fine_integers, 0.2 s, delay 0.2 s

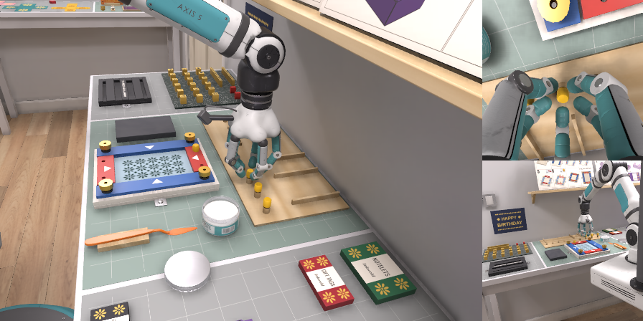R 626 -187 39, 0 0 -100, 100 7 0, 28, tips 0 -22 146, 21 -7 146, 13 18 147, -13 18 146, -21 -7 146. Base. Camera 230 -668 462, 51 66 -55, 81 -58 6
62635,-18656,3900,-21390,-22980,-46,2846,0,-2222,14616,2107,-662,14635,1300,1834,14670,-1307,1767,14589,-2118,-707,14640,0,0,0

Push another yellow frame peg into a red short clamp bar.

62687,-18713,3437,-21392,-22983,-49,1012,0,-1088,14620,1089,-344,14648,908,1173,14689,-693,948,14681,-1020,-334,14653,6,-13,-2
